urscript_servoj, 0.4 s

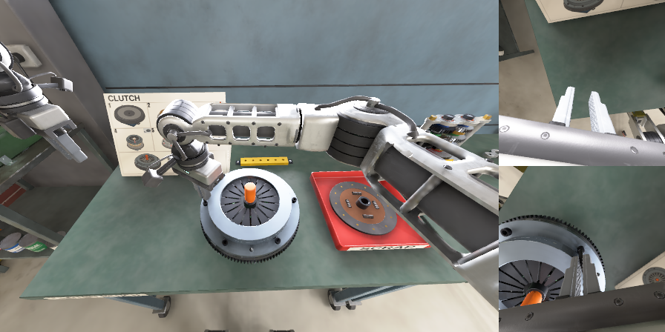R joints 85 -6 -90 81 -95 90 -62, 376 117 137, 1 0 -100, 50 86 0, 5. L joints 85 73 -71 95 -90 104 1, 420 419 232, 0 0 -100, -34 -94 1, 24. Torso joints 469. Base. Head 0 45. Camera 121 0 494, 71 0 -71, 0 -100 0
servoj([1.4823, -0.1101, -1.5641, 1.4170, -1.6661, 1.5731, -1.0869]) # right
rq_move(243) # right
servoj([1.4898, 1.2808, -1.2469, 1.6559, -1.5672, 1.8211, 0.0213]) # left
rq_move(200) # left
set_torso([0.469])
set_base([0.000, 0.000, 0.0000])
set_head([0.0012, 0.7858])

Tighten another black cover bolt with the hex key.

servoj([1.4729, -0.1047, -1.5523, 1.4295, -1.6761, 1.5881, -0.6395]) # right
rq_move(255) # right
servoj([1.4916, 1.2799, -1.2459, 1.6547, -1.5666, 1.8237, 0.0213]) # left
set_base([0.000, 0.000, 0.0003])
